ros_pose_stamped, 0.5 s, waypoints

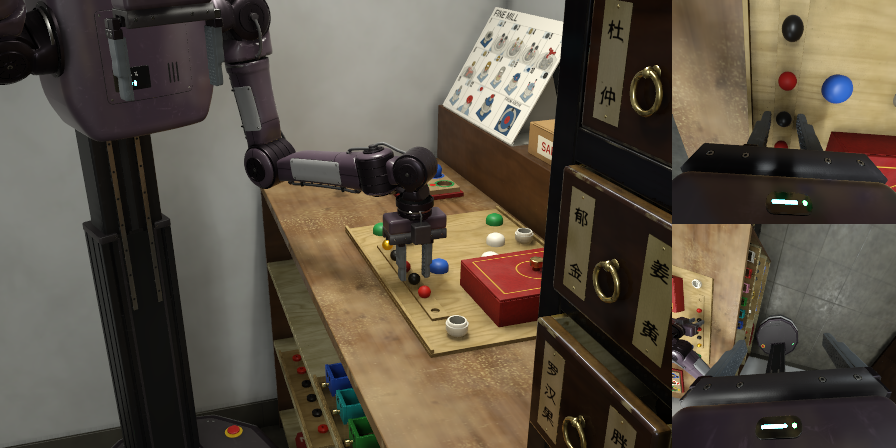R 523 -126 1341, 0 0 -100, 0 -100 0, 110. L 460 344 897, 0 0 -100, 39 92 0, 36. Base. Camera 1365 -494 1521, -74 54 -39, 60 80 -4
right_pose: {position: {x: 0.5228, y: -0.1257, z: 1.3413}, orientation: {x: 1.000, y: 0.000, z: -0.001, w: 0.001}}
right_gripper: {position: 0.1100}
left_pose: {position: {x: 0.4597, y: 0.3436, z: 0.8969}, orientation: {x: -0.197, y: -0.980, z: 0.001, w: 0.002}}
left_gripper: {position: 0.0361}
base: {forward: 0.0000, left: 0.0000, turn_left: 0.000}

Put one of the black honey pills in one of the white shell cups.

right_pose: {position: {x: 0.5228, y: -0.1256, z: 1.3413}, orientation: {x: 1.000, y: 0.000, z: -0.001, w: 0.001}}
left_pose: {position: {x: 0.4599, y: 0.3433, z: 0.8920}, orientation: {x: -0.197, y: -0.980, z: 0.001, w: 0.002}}
left_gripper: {position: 0.0211}
base: {forward: 0.0001, left: 0.0001, turn_left: 0.000}
